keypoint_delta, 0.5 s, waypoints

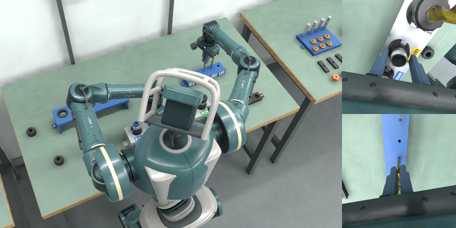R 252 1390 1286, 1 100 0, -66 1 75, 7. L 4 1390 926, 0 100 1, 66 1 -75, 43. Base. Camera 2307, 5 82 57, 100 -6 0

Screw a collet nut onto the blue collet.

R479440475498500507501500494 L466456499519499499480499501 B500500500
